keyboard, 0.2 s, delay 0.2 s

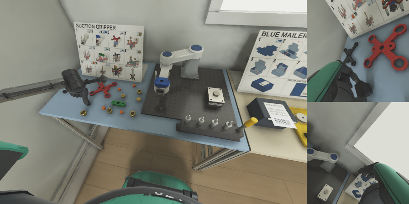R 289 -16 289, 1 100 0, 19 0 98, 96, tips 15 -12 123, 21 106 124, 4 106 125, -13 107 122, -28 104 102. L -366 452 366, -21 97 -13, 53 0 -85, 17, tips 15 -23 125, 15 -68 126, 6 -44 74, -10 -40 66, -21 -39 60. Base. Head 11 45. Camera 482, -2 80 61, 100 3 0

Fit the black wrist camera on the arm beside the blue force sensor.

L> d2 r6 x17 thumb 0 -3 0 index 1 2 -1 middle 0 0 -2 ring 0 0 -2 little 0 0 -1
